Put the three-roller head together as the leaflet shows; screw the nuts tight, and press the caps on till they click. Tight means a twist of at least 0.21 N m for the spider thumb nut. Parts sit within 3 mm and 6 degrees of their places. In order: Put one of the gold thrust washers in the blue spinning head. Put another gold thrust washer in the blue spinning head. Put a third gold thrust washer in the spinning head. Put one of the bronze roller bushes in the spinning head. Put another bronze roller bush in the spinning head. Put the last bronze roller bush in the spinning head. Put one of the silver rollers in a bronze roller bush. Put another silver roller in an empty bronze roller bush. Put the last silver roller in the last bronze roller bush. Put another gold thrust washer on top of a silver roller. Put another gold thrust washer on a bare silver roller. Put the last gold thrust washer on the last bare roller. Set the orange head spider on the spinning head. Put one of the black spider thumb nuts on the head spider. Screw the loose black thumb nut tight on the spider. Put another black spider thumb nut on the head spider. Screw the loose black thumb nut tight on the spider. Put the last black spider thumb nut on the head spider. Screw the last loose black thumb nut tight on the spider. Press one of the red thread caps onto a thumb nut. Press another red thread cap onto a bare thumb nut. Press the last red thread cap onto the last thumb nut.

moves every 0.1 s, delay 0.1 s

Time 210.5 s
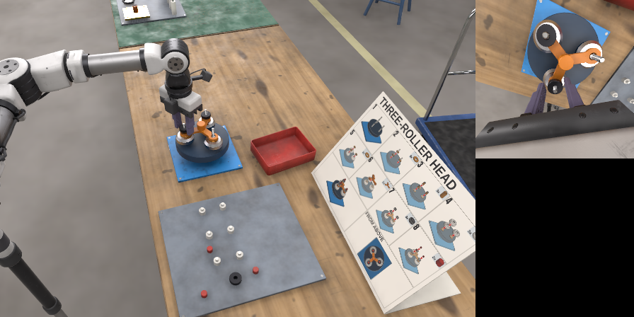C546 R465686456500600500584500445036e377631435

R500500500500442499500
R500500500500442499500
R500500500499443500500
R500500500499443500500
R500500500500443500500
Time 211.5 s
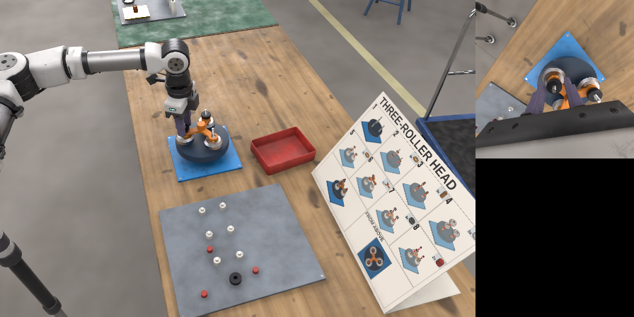C546 R465686456501600500516500599036e377628435

R500500500500442500500
R500500500499442500500
R500500500499442500500
R500500500500443500500
R500500500500443500500
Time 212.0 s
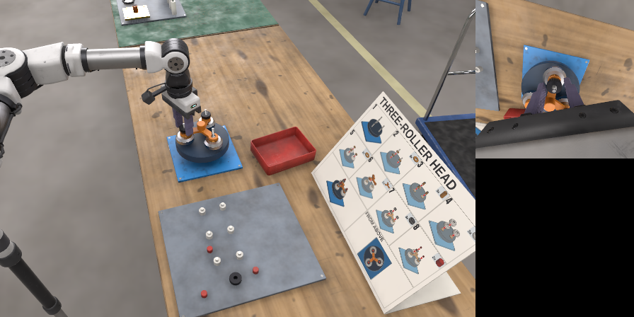C546 R465686456500600499426501567036e377625434

R500500500500443499500
R500500500500442499500e500495499
R500500500500442500500
R500500500500442500500
R500499500500443500500
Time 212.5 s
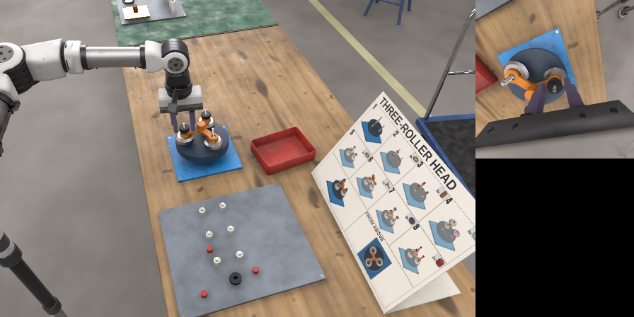C546 R465686456500600500403500475036e377622434

R500500499499443500500
R500500500499443500500
R500500500500442499500
R500500500500446500500e501493498
R500500500500464500500
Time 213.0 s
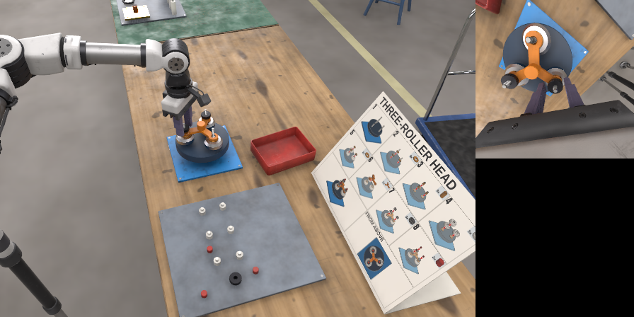C546 R464686456501600500468500405036e378617433

hold
hold
R500500500500500500484
hold
hold
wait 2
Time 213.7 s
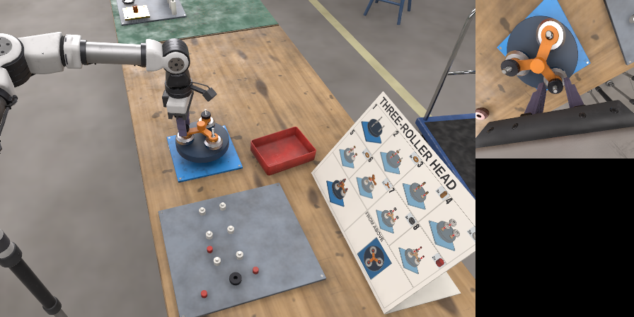C546 R465686456500600500490500401036e378616432

hold
hold
R500500501500500500492
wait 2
R500500501500523500500
R500500501500546500500
R500500501501560500500
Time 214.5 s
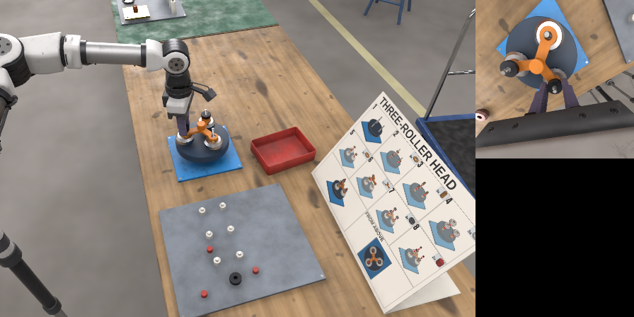C546 R465686456500600499481500402027e378616432

R500500501501560500500
R500500501501561500500
R500500501500560500500
R500500501500560500500
R500500501500560500500
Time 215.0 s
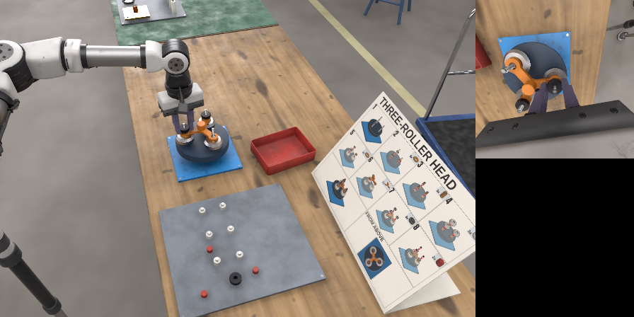C546 R464686456500600500406500466027e377620433

R500500501501561500500e498511502
R500500501501558500500
R500500500500545500500
R500500500500531500500
R500500500500522500504
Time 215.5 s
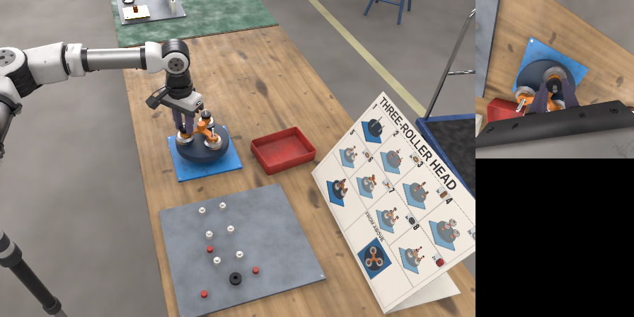C546 R465686456500600500419500558026e377625434

R499500500500520500500
R499500500500520500500
R499500500500520500500
R499500500500520500500
R499500500500520500500
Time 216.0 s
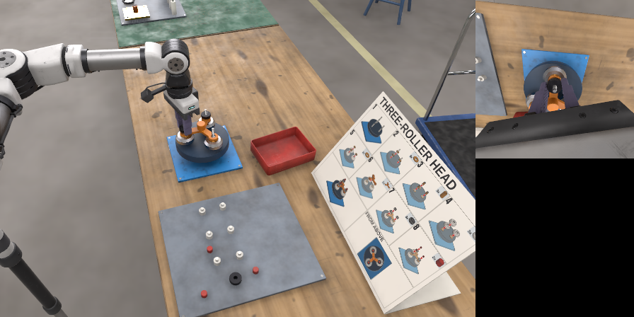C546 R465686456501600500445500584026e377626434

R499500500500520500500
R499500500500520500500
R499500500500519500500
R499500501500519501500
R499500501500520501500
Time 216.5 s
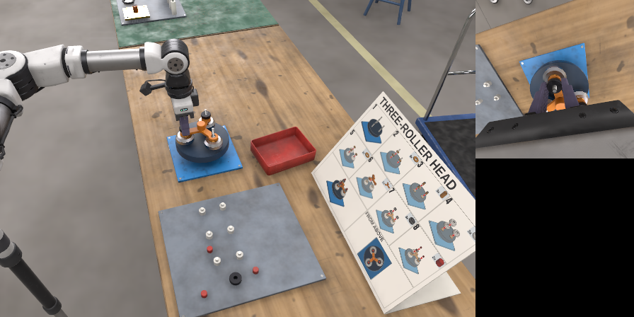C546 R465686456501600500477500597026e376627435

R499500501500520500500
R499500501500520500500
R499500501500520500500
R499500501501520500500
R499500501501522500500
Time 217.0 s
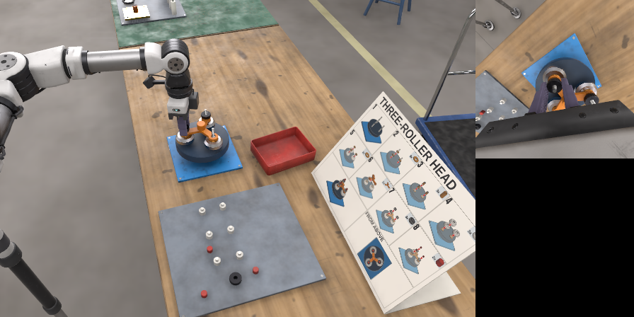C546 R465686456501600499512501599026e377628435

R499500501501535500500
R499500501501549501500
R499500501501558501500
R499500501501560501500
R499500501500560500500
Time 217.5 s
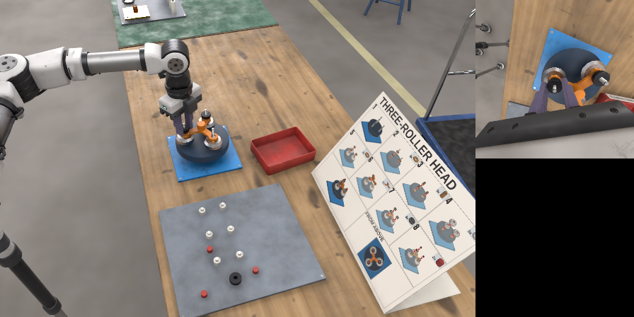C546 R465686455500600500571500570026e377629435

R499500502500560500500
R500500502501560500500e500509501
R500500502501561500500
R500500502501561500500
R500500502501558500500
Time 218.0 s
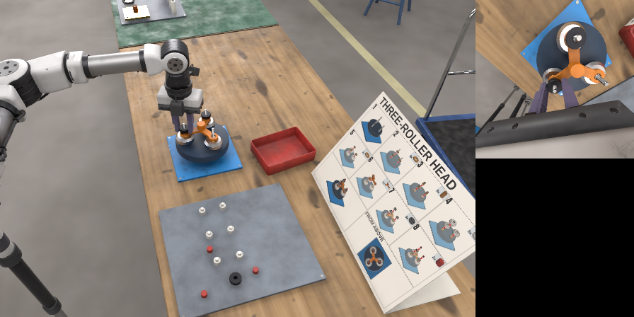C546 R464686455501600499597499474026e376632435

R500500502501545500500
R500500502501529500514
R500500501501514500509
hold
hold
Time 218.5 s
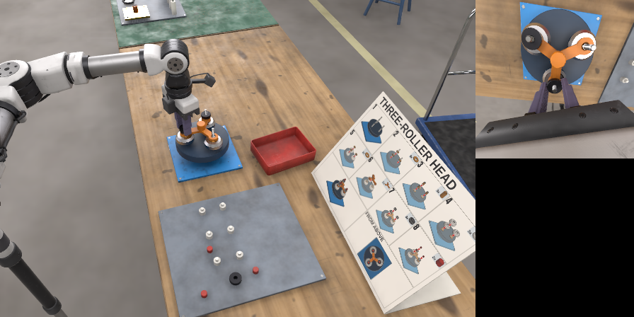C546 R464686455500600499559499419026e376633435

R500500501500500500500
hold
hold
hold
R501500500500478500500
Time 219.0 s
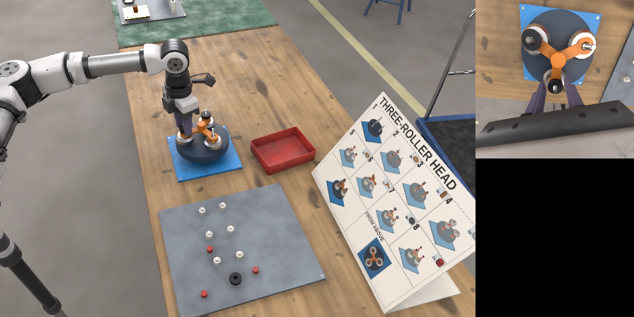C546 R464686456500600499559499419035e376633435

R500500500500456500500
R500500500500443500500
R500500500500443500500
R500500500500442500500
R500500500500442499500
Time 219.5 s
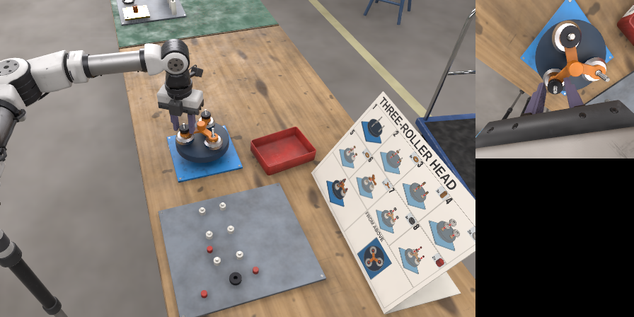C546 R464686456500600500598500483035e377632435

R500500500500442499500
R500500500499443500500
R500500500499443500500
R500500500500443500500
R500500500500442500500
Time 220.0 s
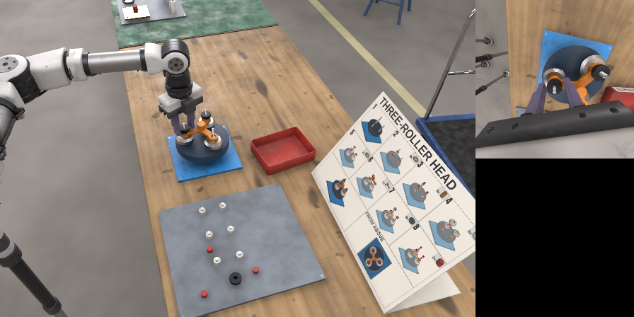C546 R464686456500600499568500573035e377630435

R500500500500442499500
R500500500500443499500e499499500
R500500500500443500500
R500500500500443500500
R500500500500442500500
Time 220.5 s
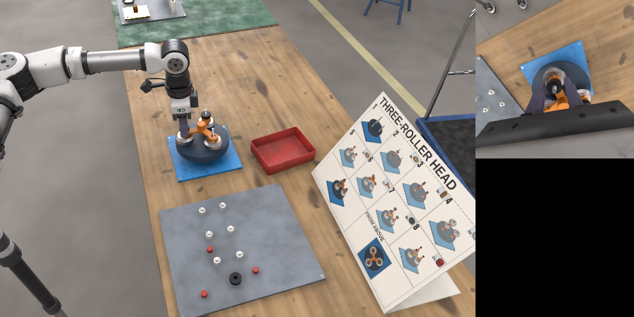C546 R465686456500600500476500597035e376628435

R500500500500442499500
R500500500500443499500
R500500500499443500500
R500500500499443500500
R501500500500442500500
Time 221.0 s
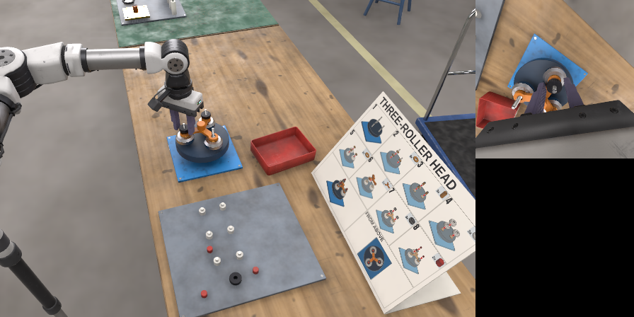C546 R464686456500600499406500533035e377625434

R500499500500442500500
R500499500500443500500
R500500500500443500500
R500500500500443499500
R500500500500442499500
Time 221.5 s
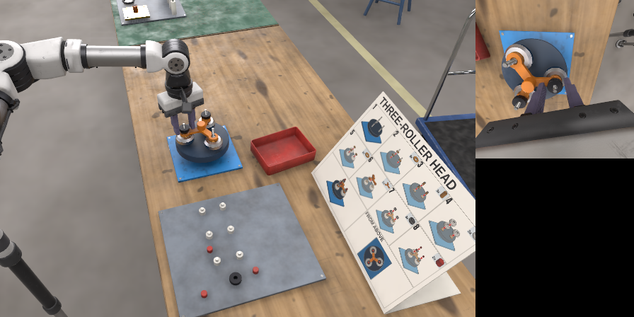C546 R465686456500600500420500439035e377620434

R500500500500442500500
R500500499499446500500e501493498
R500500500499465500500
R500500500500485500500
hold
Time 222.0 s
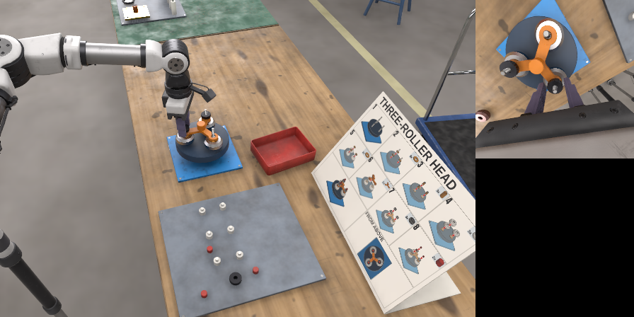C546 R464686456500600500489500401035e378616433

R500500500500500500484
R500500500
hold
hold
hold
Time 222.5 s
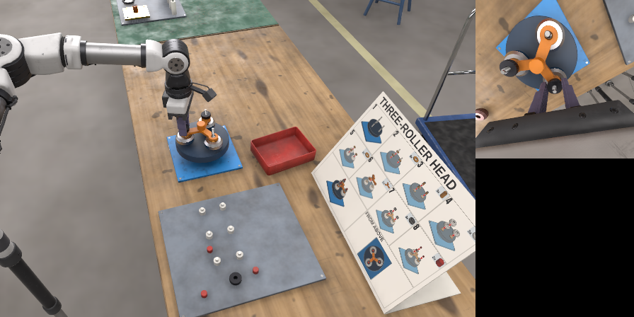C546 R464686456500600499490500401027e378616433

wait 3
R500500501500523500500
R500500501501547500500
R500500501501560500500
R500500501501560500500
R500500501500560500500
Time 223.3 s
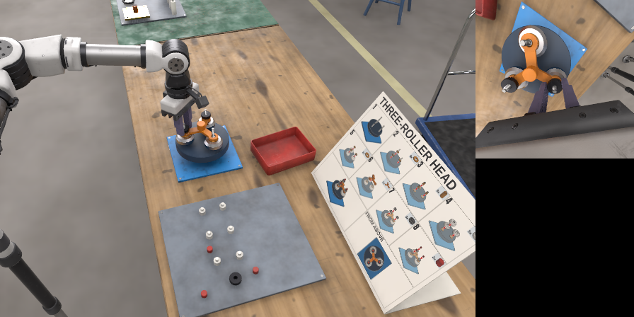C546 R464686456500600500443500418027e377618433

R500500501500560500500e498511502
R500500501501561500500
R500500501501561500500
R500500501501560500500
R500500501500560500500
